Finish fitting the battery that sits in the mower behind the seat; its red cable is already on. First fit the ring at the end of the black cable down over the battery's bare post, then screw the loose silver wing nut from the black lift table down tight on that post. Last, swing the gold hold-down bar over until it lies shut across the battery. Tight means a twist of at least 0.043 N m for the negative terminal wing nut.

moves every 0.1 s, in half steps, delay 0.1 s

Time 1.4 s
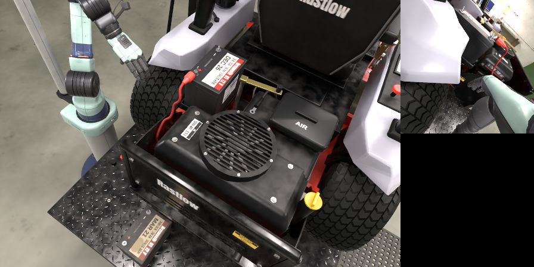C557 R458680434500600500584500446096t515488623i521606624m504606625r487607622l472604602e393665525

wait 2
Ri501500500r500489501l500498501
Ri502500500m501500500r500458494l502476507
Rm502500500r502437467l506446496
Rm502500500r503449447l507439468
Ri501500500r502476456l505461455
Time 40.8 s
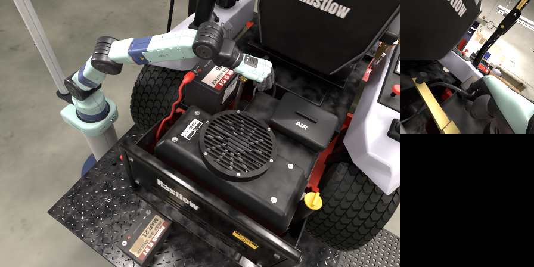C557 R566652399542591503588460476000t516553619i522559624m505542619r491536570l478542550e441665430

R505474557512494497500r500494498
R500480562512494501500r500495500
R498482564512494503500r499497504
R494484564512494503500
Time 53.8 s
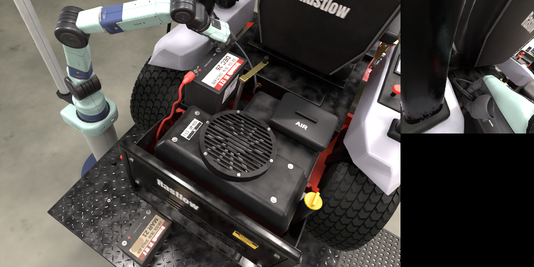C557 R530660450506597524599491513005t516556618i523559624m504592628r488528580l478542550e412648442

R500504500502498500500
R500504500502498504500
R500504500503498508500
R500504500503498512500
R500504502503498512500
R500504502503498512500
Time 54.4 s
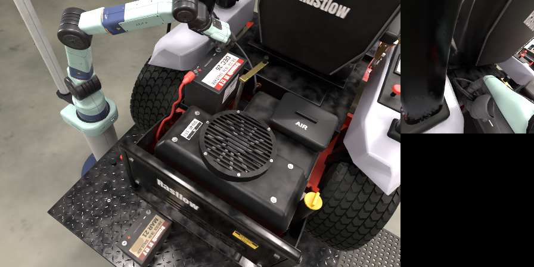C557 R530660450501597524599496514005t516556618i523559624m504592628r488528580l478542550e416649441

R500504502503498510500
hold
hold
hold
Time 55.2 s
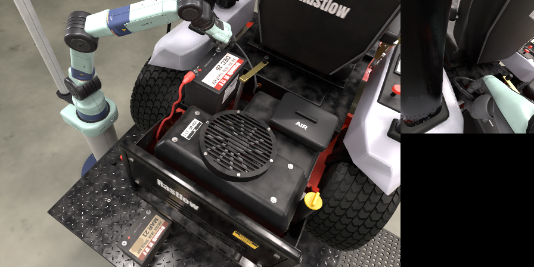C557 R530660451496596527599500514005t516556618i523559624m504592628r488528580l478542550e418650440

R500504500516496497500
R500506502512498497500
hold
Rr500501503
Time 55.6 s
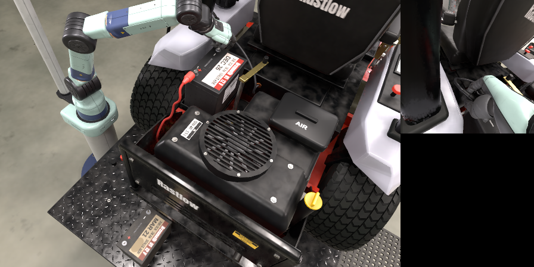C557 R530659451498595531599498514005t516556618i523559624m504592628r488528579l478542550e417650439

hold
hold
R500506502502500500500
R500506502498502498500r500502504
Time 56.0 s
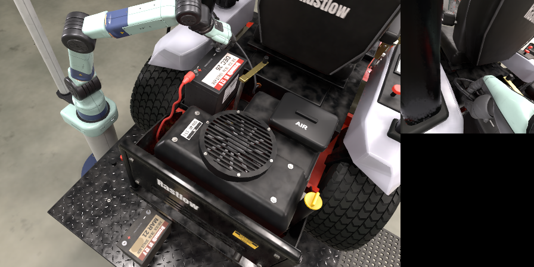C557 R530660451498595531599498514004t516556618i523559624m504592628r488528579l478542550e417650439

R500506502496502496500
R500504502494504495500
R500504502494504495500
R500504504494504495500
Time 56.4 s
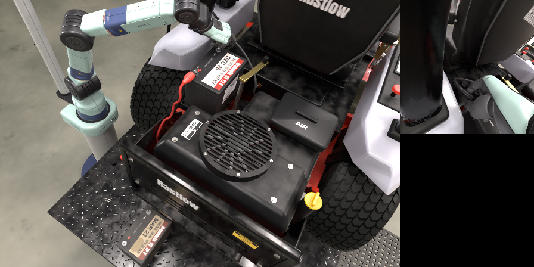C557 R530660451501596527599496512004t516556618i523559624m504592628r487528579l478542550e415649441

hold
hold
hold
hold
R500504502
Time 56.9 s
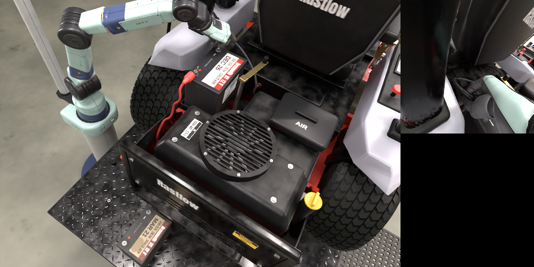C557 R530660451502597525599495511004t516556618i523559624m504592628r487528579l478542550e414648442

R500508502
R500510502
hold
hold
R500510502
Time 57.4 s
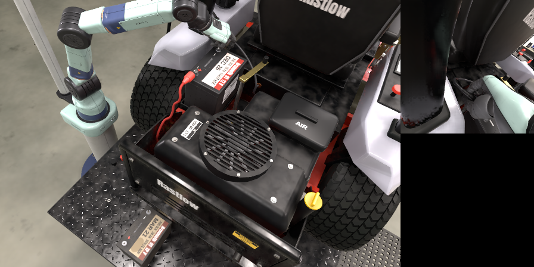C557 R530660451503597524599495511004t516556618i523559624m504592628r487528578l478542550e414648442

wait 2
R500510502504498496500
R500512504505500492500
R500512504505500488500r500501503
R498512504505500488500
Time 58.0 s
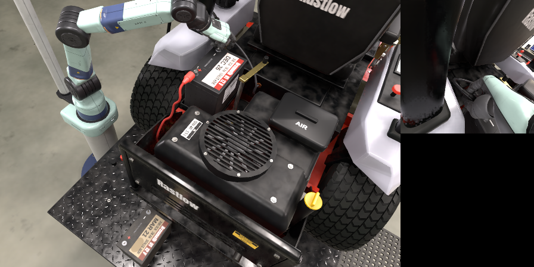C557 R531660451506597524599491510004t516556618i523559624m504592628r487528578l478542550e412647443

R498512504507500489500
R498512504507500489500
hold
Rr500501503
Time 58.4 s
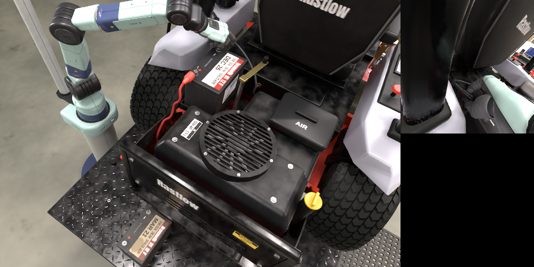C557 R531660451513596525598484510004t516556618i523559624m504592628r487528577l478542550e408646445

hold
R500512504
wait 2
R500512504504498496500
R500512504503498492500
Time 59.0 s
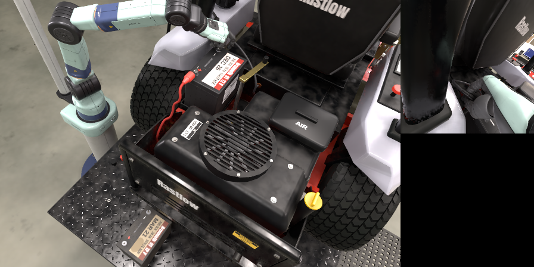C557 R531661451514596525598484510004t516556618i523559624m504592628r487528577l478542550e407646445

R500512504503498490500
R500512504503500488500
R500512504503500488500
R500512504503500488500
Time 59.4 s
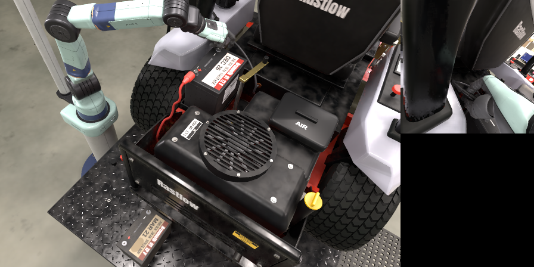C557 R531661451520595524597477510004t516556618i523559624m504592628r487528577l478542550e404645447

Rr500501503
R500512504
R500514504
hold
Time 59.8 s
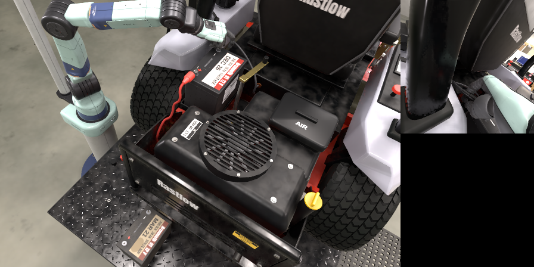C557 R531661451523595523596474510004t516557618i523560624m504592628r486529577l478542551e402645449

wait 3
R500500500500500500500
hold
hold
Rr500500502
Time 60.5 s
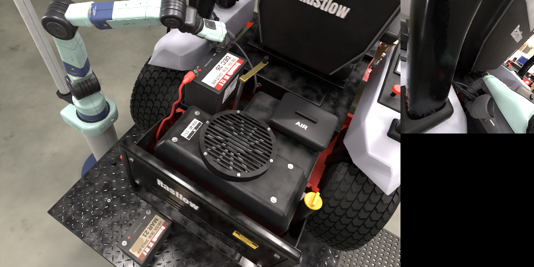C557 R531661451523595522596475510004t516557618i523560624m504592628r486529577l478542550e402645449

hold
R500500500502498500500
R500500502503498508500
R500498502507498515500
R500498502508498521500
